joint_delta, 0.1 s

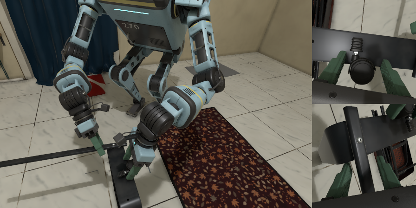R joints 90 -2 -54 57 -126 53 -98, 660 108 359, 21 60 -77, 64 51 57, 44. L joints 83 28 -32 77 -128 76 -31, 689 239 381, 25 -32 -91, -77 -64 1, 62. Torso joints 63. Camera 971 428 886, -75 -29 -60, -40 92 5

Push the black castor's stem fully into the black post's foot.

R500499500497498497501500 L497502502501502497498500
